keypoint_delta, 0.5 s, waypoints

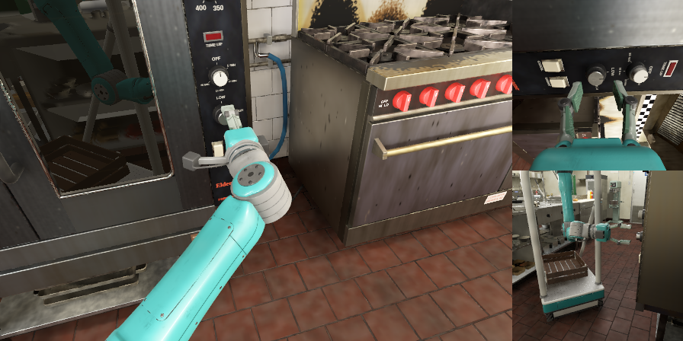R -66 294 587, -27 -1 96, 0 -100 -1, 52. Camera 1225, -2 57 82, 100 4 0

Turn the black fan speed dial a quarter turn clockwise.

R489500532502503501502503502
